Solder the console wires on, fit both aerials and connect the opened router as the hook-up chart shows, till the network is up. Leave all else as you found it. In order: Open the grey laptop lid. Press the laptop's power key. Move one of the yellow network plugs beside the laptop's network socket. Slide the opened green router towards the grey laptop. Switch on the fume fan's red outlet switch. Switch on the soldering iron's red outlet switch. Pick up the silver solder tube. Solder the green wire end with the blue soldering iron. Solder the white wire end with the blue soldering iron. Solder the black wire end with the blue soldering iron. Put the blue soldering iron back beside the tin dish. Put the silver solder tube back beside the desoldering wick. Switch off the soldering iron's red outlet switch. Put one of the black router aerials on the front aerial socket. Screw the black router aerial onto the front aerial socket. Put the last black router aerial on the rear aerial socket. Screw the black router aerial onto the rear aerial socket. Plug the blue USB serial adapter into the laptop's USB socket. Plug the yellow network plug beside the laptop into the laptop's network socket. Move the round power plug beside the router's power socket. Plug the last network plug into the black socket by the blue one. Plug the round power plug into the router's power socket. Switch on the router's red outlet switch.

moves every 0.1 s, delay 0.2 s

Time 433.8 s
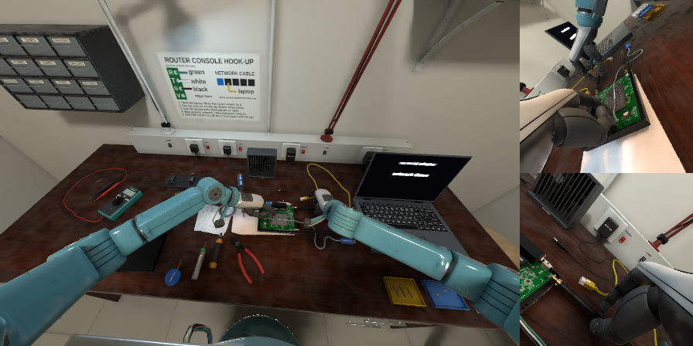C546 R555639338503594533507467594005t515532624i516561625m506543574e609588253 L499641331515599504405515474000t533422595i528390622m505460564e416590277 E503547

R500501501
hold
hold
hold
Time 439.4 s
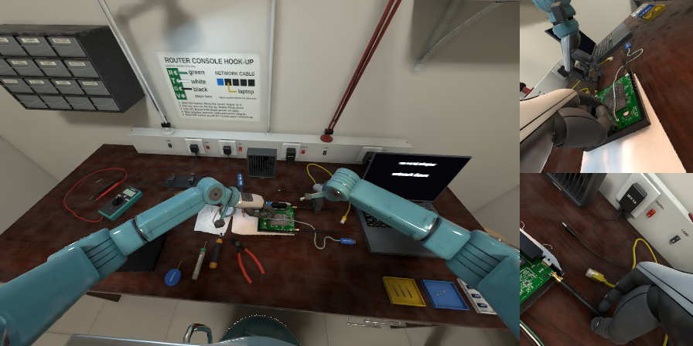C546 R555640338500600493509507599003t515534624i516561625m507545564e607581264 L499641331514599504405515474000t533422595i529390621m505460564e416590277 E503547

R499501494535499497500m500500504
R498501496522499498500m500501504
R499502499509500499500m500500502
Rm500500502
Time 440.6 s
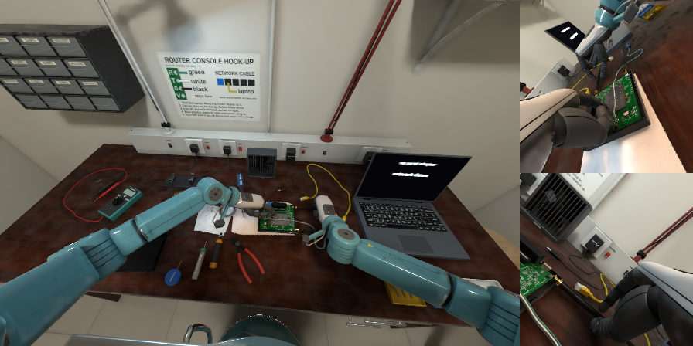C546 R555639338504588547507453588004t515533624i515561626m506544574e608589251 L499641331514599504405515474000t533422595i529390622m505460564e416590277 E503547

Rt500504500i501494500
R500501501500499500500i501493500
Rt500505500i501493499
Rt500503500
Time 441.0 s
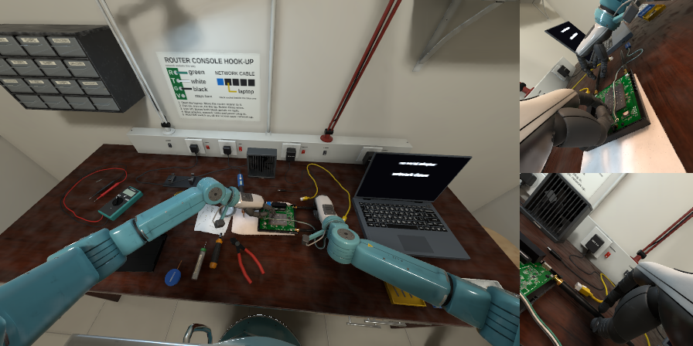C546 R554639338504588546507453588001t515535624i516558626m506544574e608589251 L499641331514599504405515474000t533422595i529390621m505460564e416590277 E503547

Rt501509497i502490496m500500499
Rt501517493i503482492m500500497 Li500502501
R501500503491500501500t502523490i504476489
R501499506476501502500m500500497
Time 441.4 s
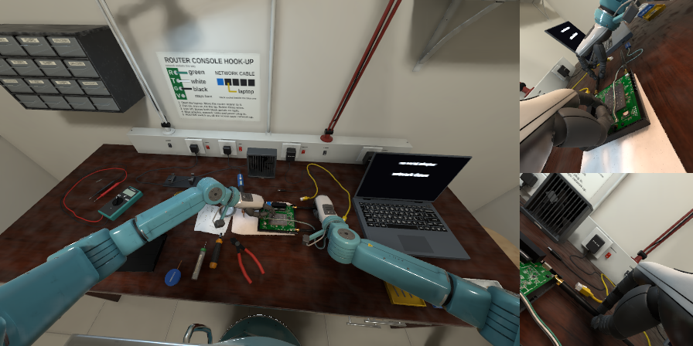C546 R555639338503588547506453588000t515537625i517555626m506544574e608589251 L499641331514599504405515474000t533422595i529390621m505460564e416590277 E503547

R501498508466501502500m500500497
R501500508460500502500m500500497e489482538
R501500508457499503500m500500497
R500501508458499504500
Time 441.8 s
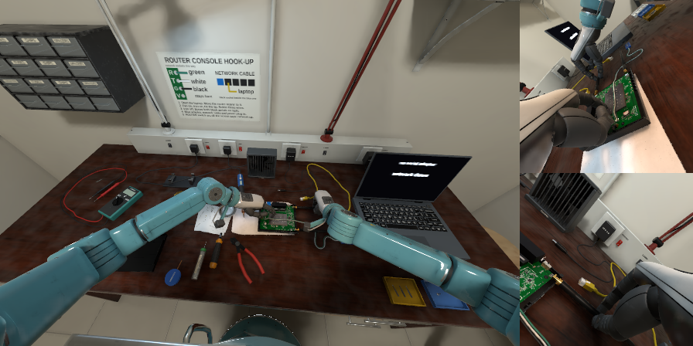C546 R555640339502599513508487599000t516538624i517554626m506544570e607583263 L499641331514599504405515474000t533422595i529390621m505460564e416590277 E503547

R500502508460500503500t502522491m500500497
R500501506468500503500
R499500503479500502500 Li500503501
R500501501487500501500m500500497
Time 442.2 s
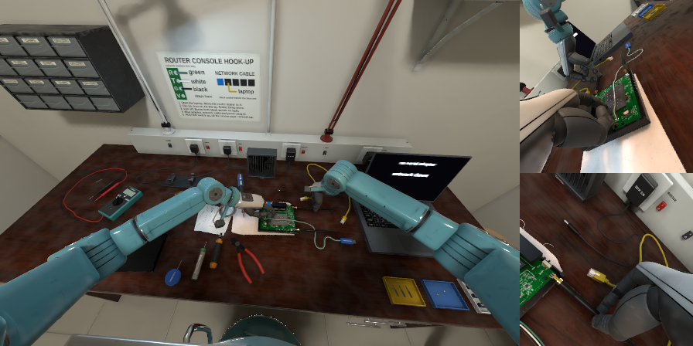C546 R555640340497590456507545589000t516538624i517554626m506544567e593576280 L499641331514599504405515474000t533422595i529390621m505460564e416590277 E503547

R500501502489500501500
R499501502489500501500
R500501502489500501500m500501499
R500501503489500501500 Li499502501
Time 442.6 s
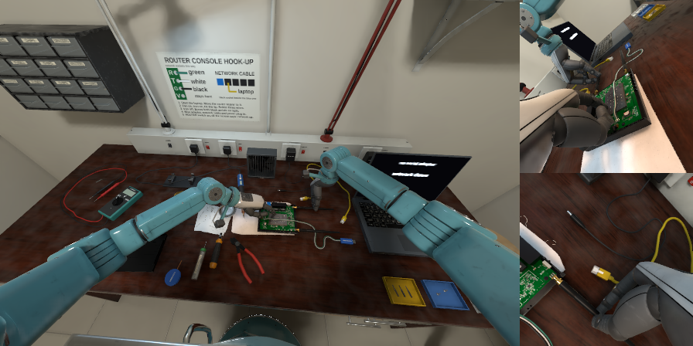C546 R555640340495578437506563578000t516538624i517554626m506544564e583573286 L499641331514599504405515474000t533422595i529390621m505460564e416590277 E503547

R500501503489500500500
R499500501492500500500
hold
Li499502500
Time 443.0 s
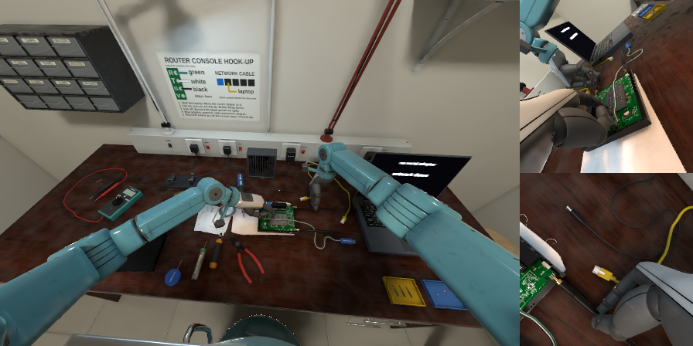C546 R554640340494567426505575566000t516538624i517554626m506545563e568567293 L499641331514599504405515474000t533422595i529390622m505460564e416590277 E503547

hold
hold
hold
Rt502514495i502484494 Li500503501
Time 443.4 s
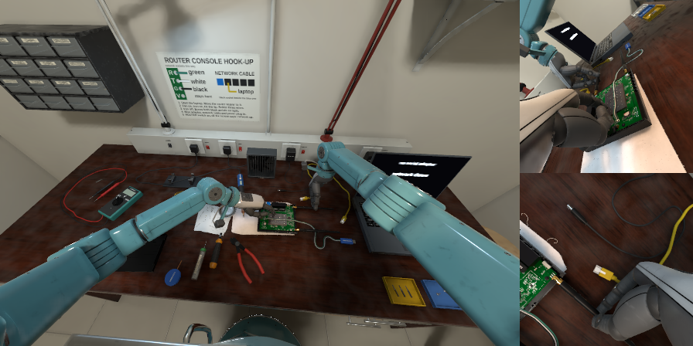C546 R554640340494566425505575566000t516538624i517554626m506545563e567566293 L499641331515599504405515474000t533422595i528391621m505460564e416590277 E503547

Rt500503499i500496499
R500499500504500500500t500499500i500501500
R501499499509500499500t500498500
R501499497512500499500t500498500i500501499
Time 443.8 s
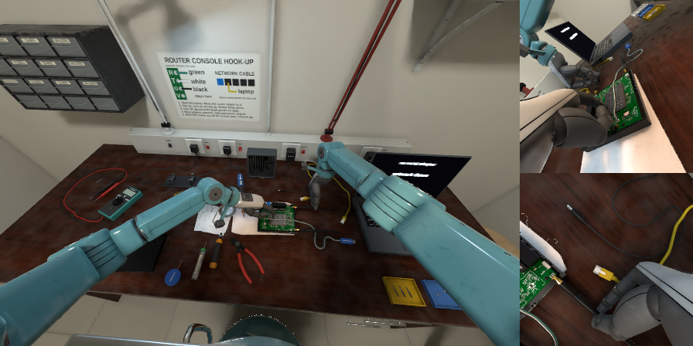C546 R554640340494566425505575566000t516537624i517556626m506545563e570568292 L499641331514599504405515474000t533422595i529391621m505460564e416590277 E503547

R500499497512500499500t500498500i500502500 Li499503502
R500499497512500500500t500496500i499505499m500500502
R500499498512500500500i499505499m500500504 Li499502501
R500499498512500499500t500498500i498505499m500499504 Li500501501
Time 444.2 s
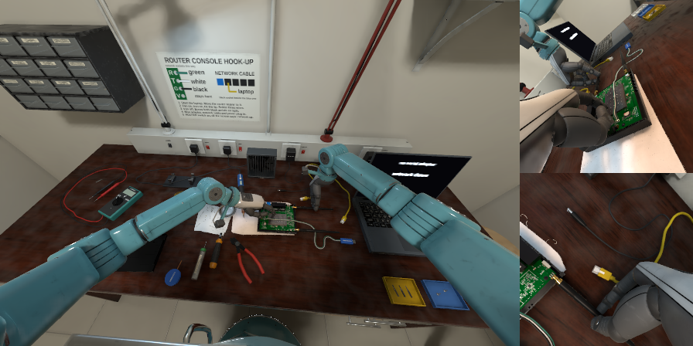C546 R554640340496578438506562578001t516535624i517558626m506545563e586574285 L499641331514599504405515474000t533422595i529391621m505460564e416590277 E503547

R500500497518500498500i498504500m500499507e528506482
R500500496528500498500i499502500m500500504
R500499493535500498500i500501501m500501504 Li499500500
R500499492539500498500i500500501m500500502 Li499500500
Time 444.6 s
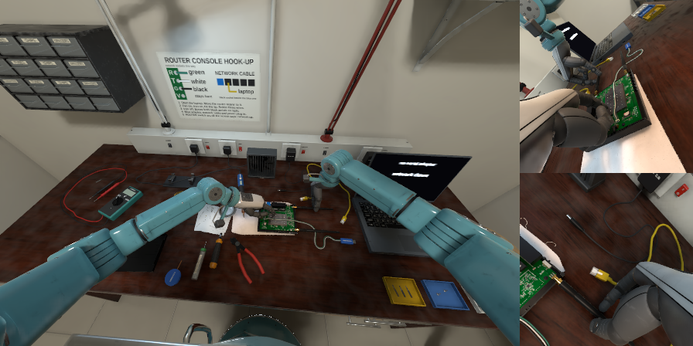C546 R555640340498591459507541591005t516532624i515562625m506544569e598577276 L499641331515599504405515474000t533422595i529390622m505460564e416590277 E503547

R499500492540500497500i500498500m500500502 Li500500499
R499501493540500497500i500498500m500500502
R499502494538499497500m500500502 Li500501500
R499502495530499498500
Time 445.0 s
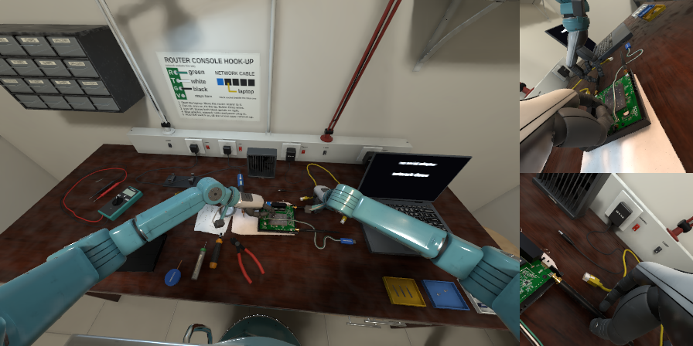C546 R555639339502599513508487599005t516532624i515562625m506544572e608585258 L499641331515599504405515474000t533422595i528390621m505460564e416590277 E503547

R499501497517499499500 Li500502501
Rm500500501
hold
hold
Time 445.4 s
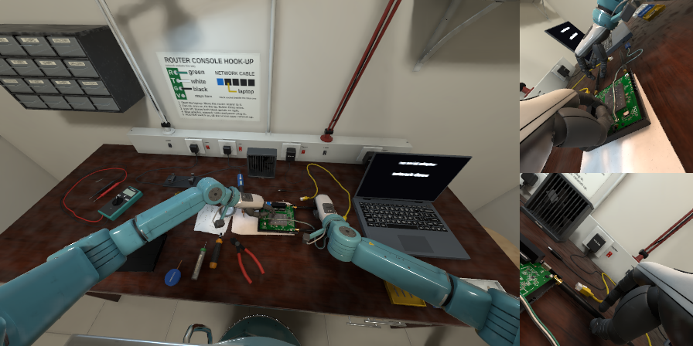C546 R554639338503588547506453588005t516532624i515561626m506544574e608590249 L499641331514599504405515474000t533422595i529390621m505460564e416590277 E503547

R500501500
hold
hold
hold
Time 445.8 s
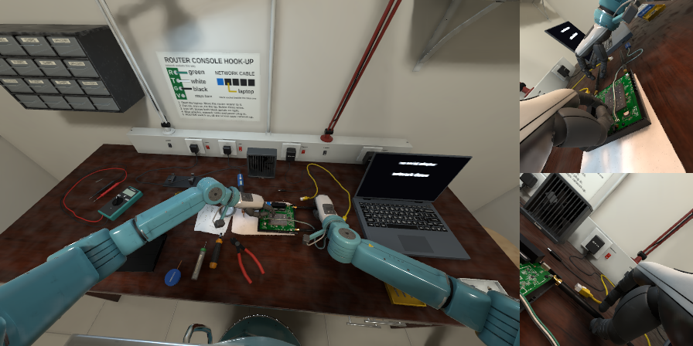C546 R554639338503588547506453588005t515533624i516561626m506544574e607590249 L499641331514599504405515474000t533422595i529390621m505460564e416590277 E503547

Rt499500501
Rt499502500i500496500
Rt500504500i501495500
Rt500505500i501494500 Li500502501
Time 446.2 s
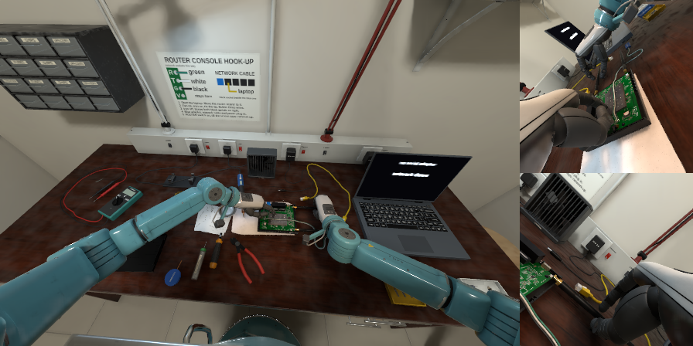C546 R554639338503588547506453588004t515533624i516561626m506544574e607590249 L499641331514599504405515474000t533422595i529390621m505460564e416590277 E503547

Ri501494500
Rt500501500i501494500
R499501500t501505498i501493497m500500499
R500501501496500500500t501515494i502486493m500500497
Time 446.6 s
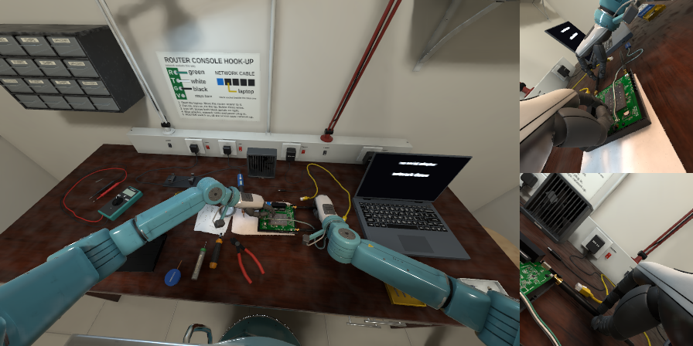C546 R554639338503588547506453588000t515536625i516556626m506544574e607590249 L499641331514599504405515474000t533422595i529390621m505460564e416590277 E503547

R501500504483500501500t503524490i504479489e504487519
R501499507471500502500m500500497
R501499508462500502500m500500497e493481537
R501500508457500503500m500500497e483482542
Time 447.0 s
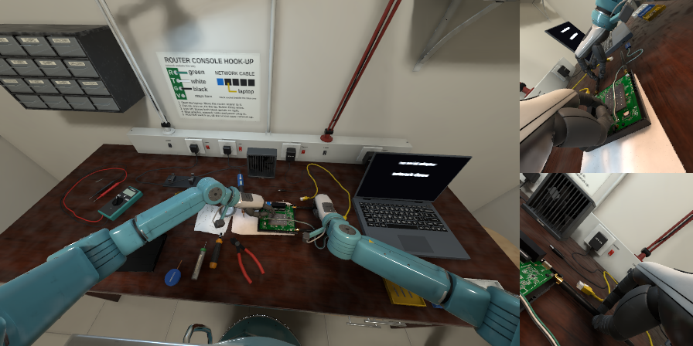C546 R555640339502594533507467594000t515538624i516554625m506544572e608586256 L499641331514599504405515473000t533422595i529390621m505460564e416590277 E503547

R501501508456500503500m500500497
R500502508458500503500m500500497
R500502507463500503500
R500501504475500503500i504479490m500500497
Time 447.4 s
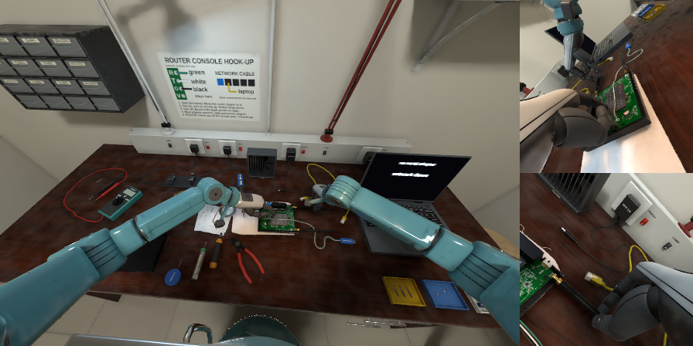C546 R555640340499596474507526596000t515538624i516554625m506544568e598579275 L499641331514599504405515474000t533422595i529390621m505460564e416590277 E503547

R500501502485500501500
R500501502489500500500
R500501502490500500500m500501497
R500501502490500501500
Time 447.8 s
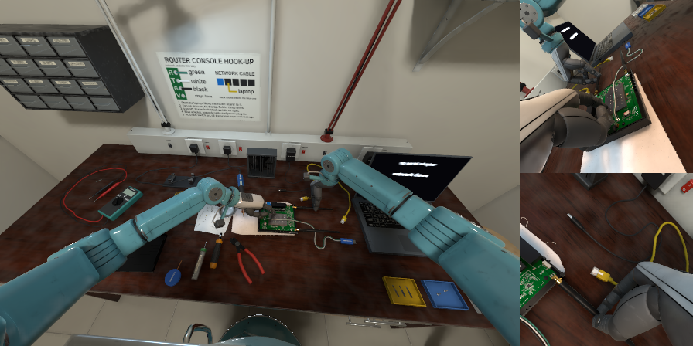C547 R555640340496582443506557582000t515538624i517554625m507544565e587575284 L499641331514599504405515474000t533422595i529390621m505460564e416590277 E503547

R500501502490500501500
R500501503490500501500
R499501503490500500500
R500501501492500500500
